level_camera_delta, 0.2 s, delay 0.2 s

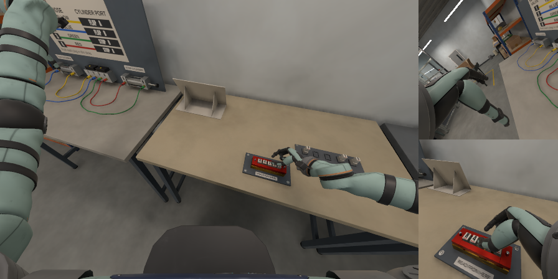R 263 489 300, -61 77 20, 30 -1 95, 10, tips 14 23 104, 13 54 104, 5 37 57. L -578 197 508, -29 94 19, 95 31 -6, 81, tips 13 10 103, 18 -89 104, 3 -89 105. Base. Head 0 47. Camera 1428, 0 77 64, 100 0 0

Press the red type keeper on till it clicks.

R545445485497500496538t499473501i500528501m500500505 L499500499500500500500t500500500 B500500500
